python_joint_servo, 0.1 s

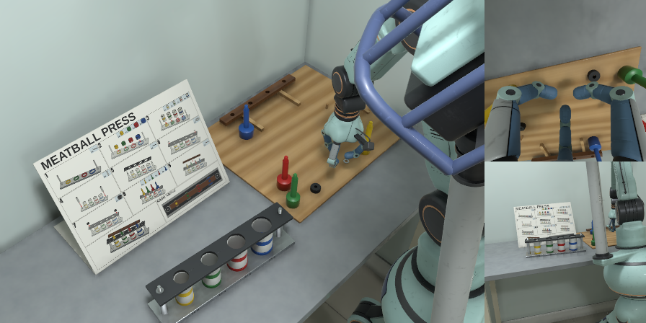R joints 30 12 129 10 31 -74, 294 -176 89, 0 1 -100, 81 58 1, 28, tips 0 -22 133, 19 11 133, -19 11 132. Torso joints 239. Base. Camera -61 787 1128, 39 -57 -73, -83 -56 0
arm.servo_j([0.521, 0.212, 2.255, 0.181, 0.546, -1.295])
arm.gripper.move(0.028)
arm.move_thumb(0.000, -0.022, 0.133)
arm.move_index(0.019, 0.011, 0.133)
arm.move_middle(-0.019, 0.011, 0.132)
torso.move(0.239)
base.move(0.000, 0.000, 0.000)

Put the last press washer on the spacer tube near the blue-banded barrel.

arm.servo_j([0.615, 0.308, 2.184, 0.207, 0.525, -1.387])
arm.move_middle(-0.019, 0.011, 0.133)
